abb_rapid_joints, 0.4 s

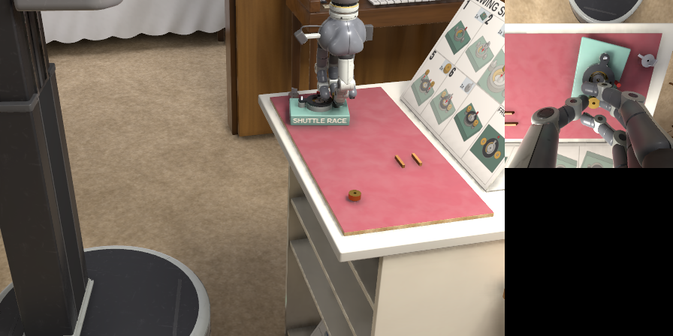R joints -38 71 -54 101 -89 -62 48, 604 -14 71, 0 0 -100, -13 99 0, 15, tips 0 -11 176, 30 -4 167, 0 27 178, -30 -4 167. Torso joints 910. Base. Camera 387 -1414 717, 2 86 -51, 100 -2 -1
MoveAbsJ [-38.5,71.1,-53.8,100.7,-89.0,-61.6,48.4], vmax, fine, tool0;
g_MoveTo 15.1;
Set_thumb [0.0,-11.5,175.5];
Set_index [30.3,-3.6,167.3];
Set_middle [0.0,27.0,177.7];
Set_ring [-30.3,-3.9,167.3];
Set_torso [910.2];
Set_base [0.0,0.0,0.0];

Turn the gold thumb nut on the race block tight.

MoveAbsJ [-38.6,70.5,-53.3,101.4,-89.6,-60.6,79.3], vmax, fine, tool0;
g_MoveTo 0.1;
Set_thumb [0.0,10.9,163.6];
Set_middle [0.0,6.4,171.2];
Set_ring [-30.3,-3.5,167.6];
Set_base [0.1,0.0,0.0];
